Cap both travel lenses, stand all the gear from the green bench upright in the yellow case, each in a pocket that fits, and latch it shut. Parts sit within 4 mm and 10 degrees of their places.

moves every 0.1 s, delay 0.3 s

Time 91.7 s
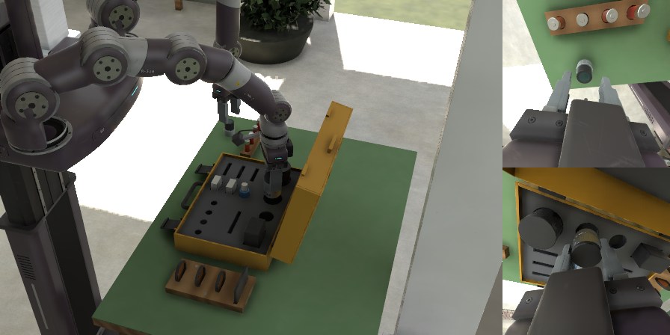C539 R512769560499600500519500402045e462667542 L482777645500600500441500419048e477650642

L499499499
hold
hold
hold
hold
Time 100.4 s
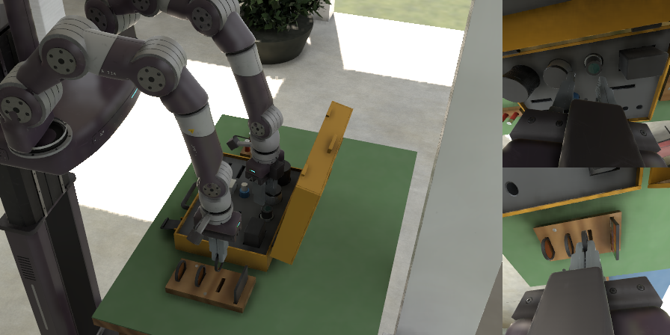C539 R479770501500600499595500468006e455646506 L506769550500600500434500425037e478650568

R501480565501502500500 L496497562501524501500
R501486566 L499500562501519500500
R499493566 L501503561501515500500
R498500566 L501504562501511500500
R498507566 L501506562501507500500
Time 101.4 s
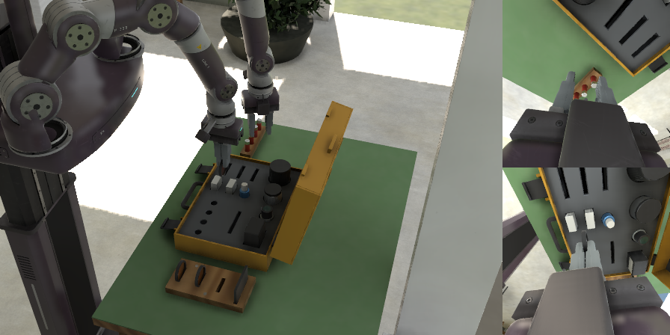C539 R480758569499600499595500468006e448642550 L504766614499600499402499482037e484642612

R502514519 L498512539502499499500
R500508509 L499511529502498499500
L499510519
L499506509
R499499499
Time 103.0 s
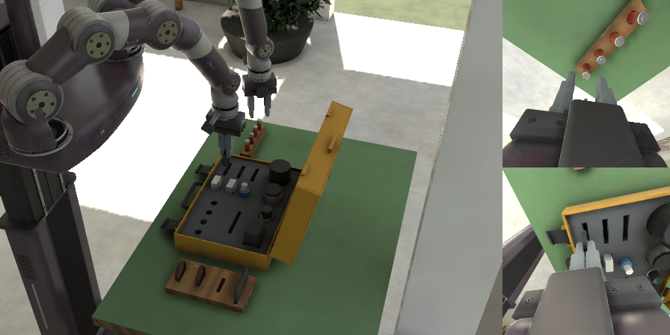C539 R481769590499600500595501468006e447658562 L505775646500600499402500481037e482653636

R498504499500501499500 L499508499500500500491
R498510499 L499517498
R499511499 L498517499
R499510499 L499513499
R498516499 L498507499
R498522499
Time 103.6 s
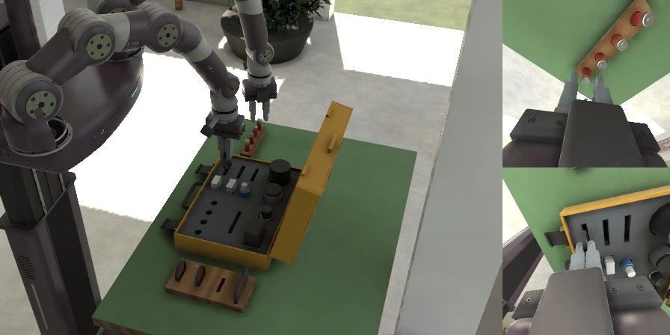C539 R481772590500600500594500467006e447660563 L505780646499600499402499481028e483657636

R499516499
R499507499
hold
hold
hold
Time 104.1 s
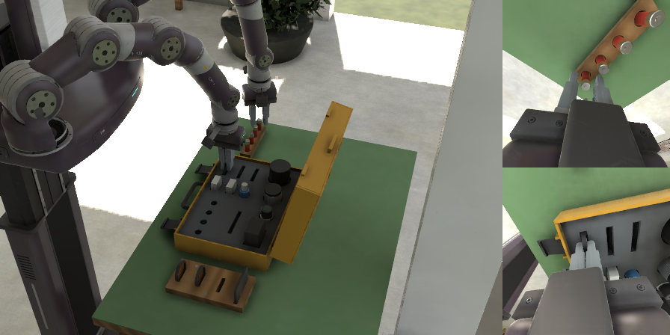C539 R481781590500600500594500467006e448668563 L504783646500600499402499481028e484660637

R499499499500500500514 L499499499501500500482
hold
hold
hold
R498494500 L499495500500500500495
R498484500 L499487500
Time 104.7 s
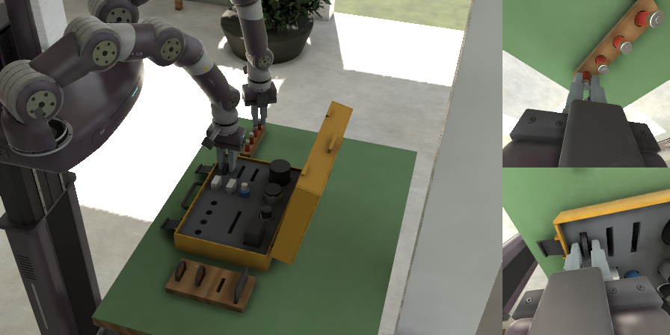C539 R481781590500600500594500467020e448668563 L505783646499600500402499481014e484660636

R499479494 L498483503499499499500
R500480485500501500500 L495486508499498499500
R501481472500502501500 L497490512500497500500
R503481459500502501500 L504492513
R506482448500502500500 L508494506
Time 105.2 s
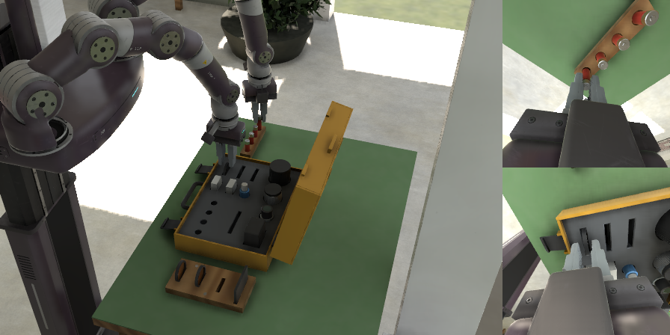C539 R481777590500600500594500467020e448663563 L505780646500600500402500480014e483656637

R508483438 L507494495501501500500
R509486434499501500500 L501495487501502500500
R508489433 L493497485500502500500
R508493433 L491499489
R508497433 L494499495499501500500
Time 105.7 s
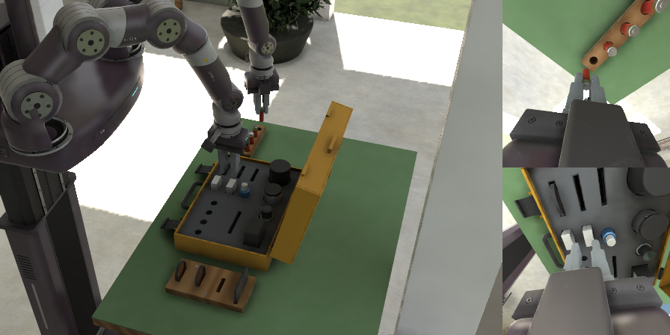C539 R484766566500600501593500464020e452649548 L507776650500600500402500478014e482654638

R507501433499499500500
R505505433
R504510433499499500500
R503513434499498500500
R503514439
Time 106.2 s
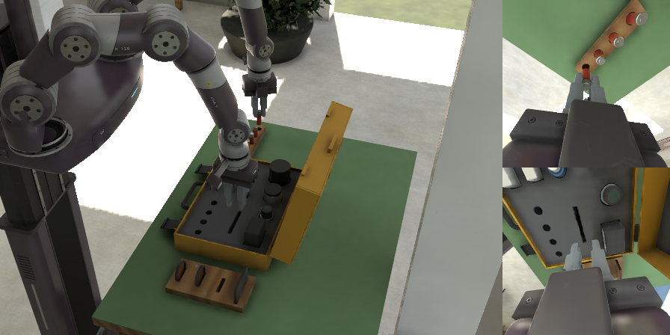C539 R489763531500600501593501464020e456644525 L505775646500600499402499480014e482653636

R502515448498499500500
R501514459
R501511470499499500500
R501507481
hold
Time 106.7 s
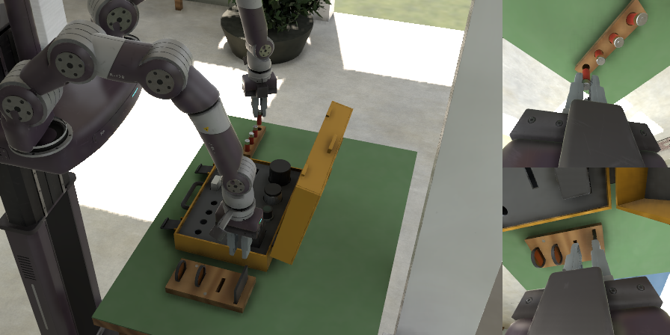C539 R491769501499600501594501466020e459651503 L505775646500600499402499480014e482653636

R499500498499500499500
hold
hold
R498505499
R498512499
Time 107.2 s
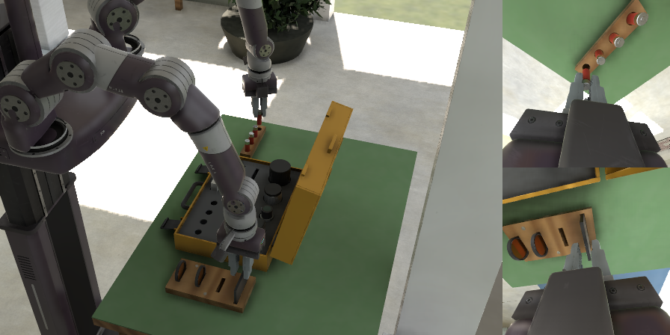C539 R492774490499600500594501467020e459655498 L505775646499600499402499480014e482653636

R499517499
R500518499
R499513499
R498506499
hold
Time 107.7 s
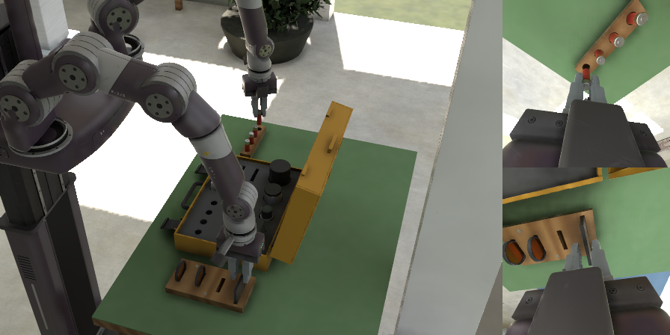C539 R491779490499600500594501467020e460660498 L505775646500600499402499480014e482653636

R499500500
hold
hold
R499499499500500499480
hold
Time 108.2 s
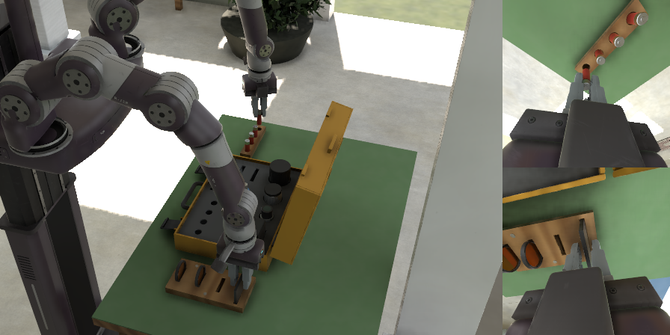C539 R491783489499600500594501467020e460663497 L505775646500600499402499480014e482653636

hold
hold
R499498499 L498497499
R499492500 L498488497
R498486499 L498478495
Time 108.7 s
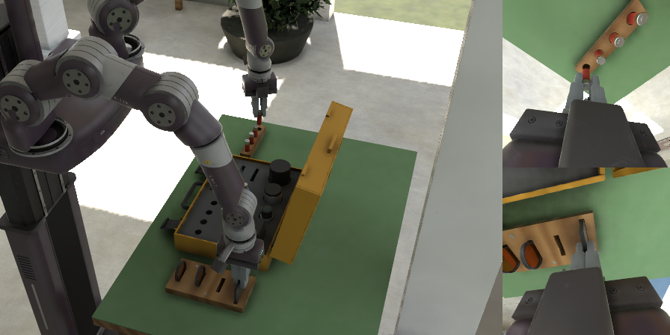C539 R491783489500600499594500467005e460663497 L505775646499600499402499480014e482653636

R498486493 L494473488500501500500
R497489487 L491473478500502500500
R493491481500500501500 L488478465500502500500
R491492476 L484483453
R492494478 L482489446500501500500
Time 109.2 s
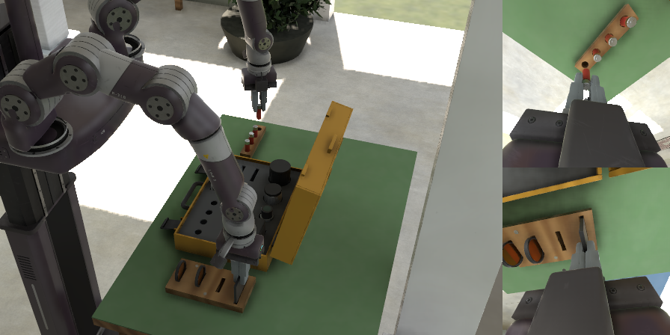C539 R491778489500600499594500467005e459659497 L504768644500600499402500481014e481645634

R494495483 L481494442
R496497491 L482497441499501501500
R498498497 L483499440
R499499500 L484500440499501500500
L484500440
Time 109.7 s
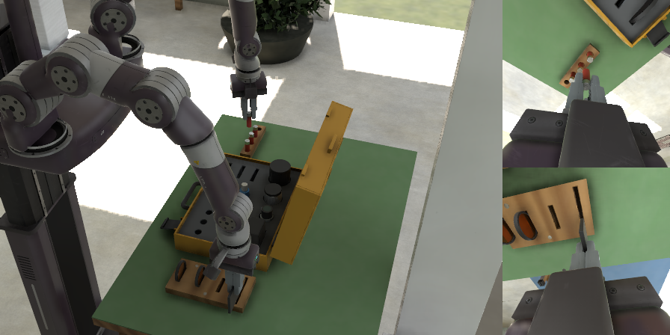C539 R488775478499600500594501467005e457656490 L496760619500600501401500483014e479635616

L485501439
L486502439500501500500
L486503439
L485503439
L484504439
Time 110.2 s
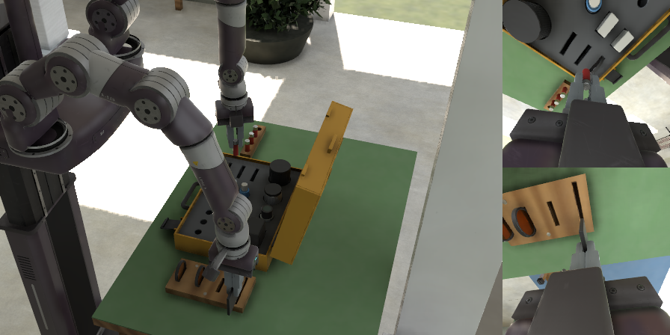C539 R488775477499600499594500467005e456656490 L487760586500600500401500485014e478634589

L482506440500499500500
L480508443
L479509446500498500500
L478510455
L478510464499498500500
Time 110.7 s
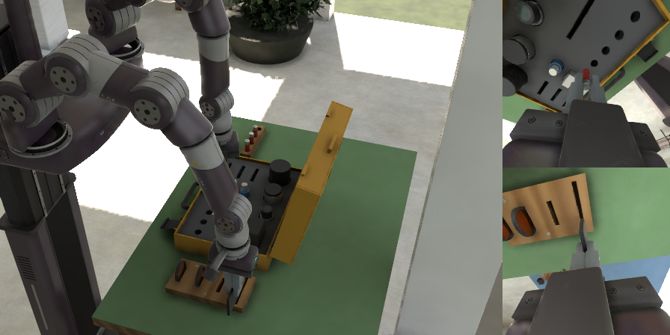C539 R488775477499600499594500467005e456656490 L477763555500600500401500485014e469637561

L482508474499497500500
L487506483
L493503492499499500500
L497500498
hold
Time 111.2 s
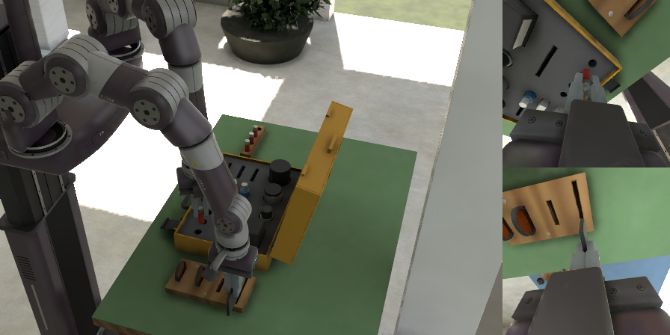C539 R488775477499600500594500467005e456656490 L467768532500600501402500481014e457644546

hold
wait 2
R499499502 L500500502
R499499503 L500500503
hold
hold
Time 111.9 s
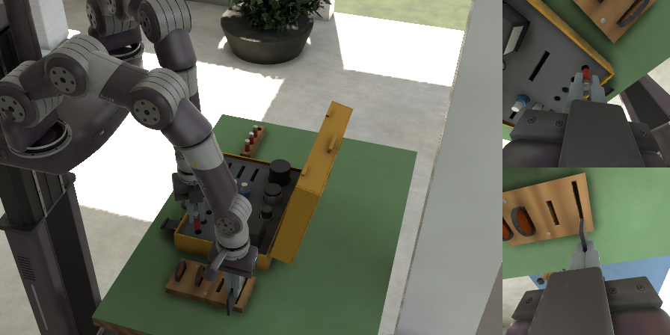C539 R488775477499600500594500467005e456656490 L465769530500600500402500480014e455645544

hold
L499504501
L499509502
L499510502
L500510501
